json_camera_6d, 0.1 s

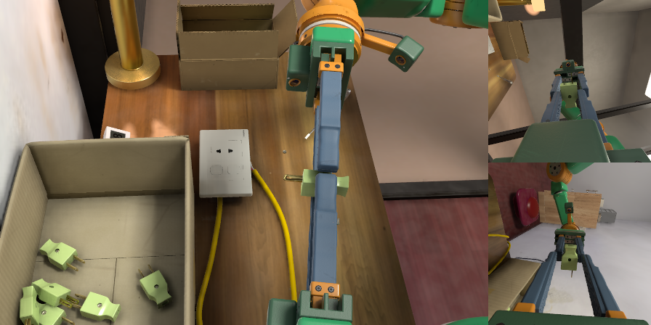R 72 8 537, -10 86 -50, -1 -50 -87, 40. L 69 31 524, 9 -86 50, 1 -50 -87, 25. Camera 642, 1 -66 -75
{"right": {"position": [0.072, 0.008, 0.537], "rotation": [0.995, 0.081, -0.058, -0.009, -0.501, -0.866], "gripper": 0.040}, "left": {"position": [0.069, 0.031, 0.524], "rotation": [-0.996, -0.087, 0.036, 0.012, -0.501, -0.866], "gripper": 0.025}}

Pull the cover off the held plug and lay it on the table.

{"right": {"position": [0.072, 0.009, 0.536], "rotation": [0.996, 0.074, -0.053, -0.008, -0.501, -0.865], "gripper": 0.000}, "left": {"position": [0.069, 0.031, 0.524], "rotation": [-0.996, -0.087, 0.036, 0.012, -0.501, -0.866], "gripper": 0.000}}
